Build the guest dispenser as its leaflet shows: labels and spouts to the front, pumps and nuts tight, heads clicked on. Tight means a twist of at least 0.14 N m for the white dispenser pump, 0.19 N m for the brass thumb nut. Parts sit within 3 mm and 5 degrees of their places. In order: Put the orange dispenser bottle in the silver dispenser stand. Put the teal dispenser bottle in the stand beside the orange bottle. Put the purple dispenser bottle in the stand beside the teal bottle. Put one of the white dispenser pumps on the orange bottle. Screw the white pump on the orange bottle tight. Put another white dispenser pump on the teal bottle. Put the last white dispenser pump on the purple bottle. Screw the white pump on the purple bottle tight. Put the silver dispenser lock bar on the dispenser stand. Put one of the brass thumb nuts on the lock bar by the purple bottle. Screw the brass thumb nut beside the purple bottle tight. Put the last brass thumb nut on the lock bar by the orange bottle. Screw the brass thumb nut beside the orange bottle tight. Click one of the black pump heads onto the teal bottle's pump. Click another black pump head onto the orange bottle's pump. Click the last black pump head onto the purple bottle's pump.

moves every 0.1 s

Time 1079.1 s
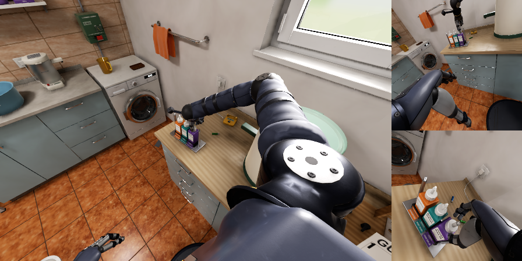C547 R497650404500600500528500596041t515520624i524575625m506575625r490540566l479539559e555560355 L434654257533594507493510401096t515512623i521394624m504394625r487393622l472396602e457626166 E456547

Rt500499500
R500501500
R500508501
R500513501
R500509500
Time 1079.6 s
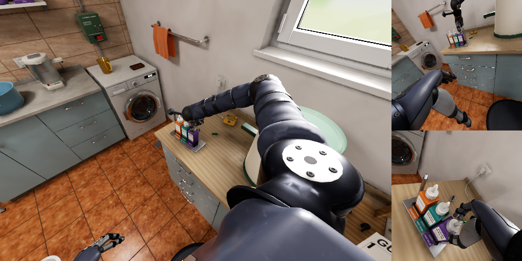C547 R497653404500600500528500596042t515518624i524575625m506575625r490541566l479539559e553561355 L434654257533594507493510401096t515512623i521394624m504394625r487393622l472396602e457626166 E456547

R500503500500501500500
hold
hold
Rt500505500i500495500m500495500
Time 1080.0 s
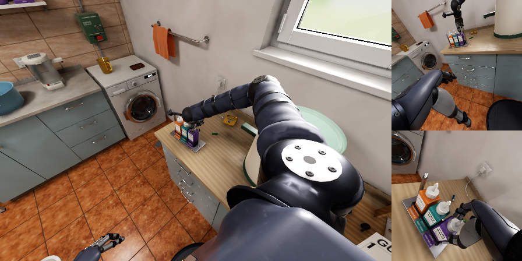C547 R497654404500600500529500596042t515518624i524575625m506575625r490541566l479539559e553562355 L434654257533594507493510401096t515512623i521394624m504394625r487393622l472396602e457626166 E456547

Rt500512500i500489500m500489500
Rt500512500i500488500m500488500
Rt500502500i500499500m500499500
Rt501511497i499497498m500498498r500500498l500500499
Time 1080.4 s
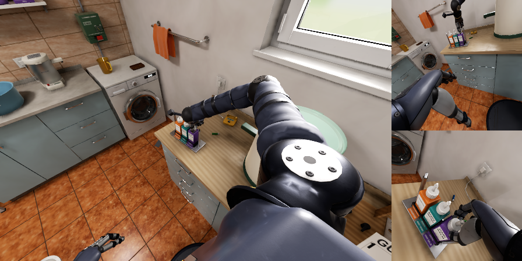C547 R497654404500600500528500596028t515524625i524567626m506566626r490541566l479539559e553562355 L434654257533594507493510401096t515512623i521394624m504394625r487393622l472396602e457626166 E456547

Rt502521493i499493497m499494496r500500497l501500497
Rt503524492i498488497m499489496
Ri498487497r500500497l501501497
Ri498485496m500488496r500500497
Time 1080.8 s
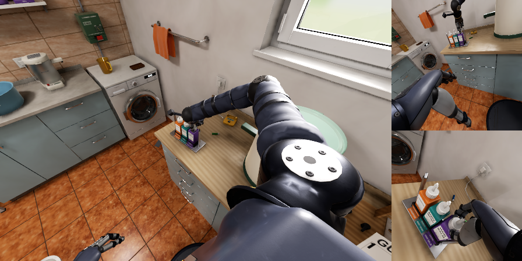C547 R497654404500600500528500596025t515528624i524568625m506567625r490541562l479540556e553562355 L434654257533594507493510401096t515512623i521394624m504394625r487393622l472396602e457626166 E456547

Rt502522493l500500498
Rr500500497l500500498
hold
R500499500500503500500t502523492i498487496r500501497l500501498
